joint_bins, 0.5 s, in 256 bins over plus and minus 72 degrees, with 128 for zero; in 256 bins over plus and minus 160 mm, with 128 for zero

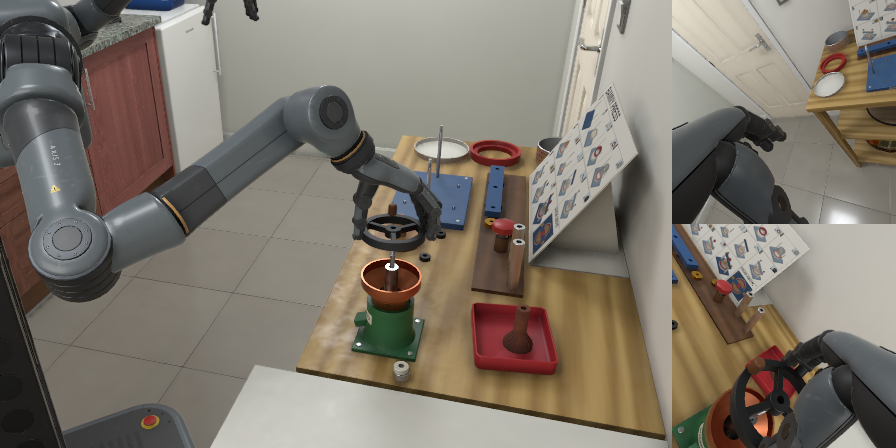R joints -12 57 15 122 41 -77 32, 489 -481 216, 1 -4 -100, 95 -30 2, 91, tips 17 -4 124, 29 103 124, 6 103 125, -17 98 121. L joints 25 64 1 129 60 -99 40, 525 302 375, 0 0 -100, -100 0 0, 96, tips 17 13 122, 29 -106 123, 6 -107 125, -18 -107 121. Torso joints 753. Camera 27 -1182 705, 40 77 -50, 88 -47 -1

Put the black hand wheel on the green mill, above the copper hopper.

125 124 129 127 127 134 126 202 127 128 128 128 128 128 128 128 128 128 128 128 128 128 128 128 128 128 128 255 128 128 128 128 128 128 128 128 128 128 128 128 128
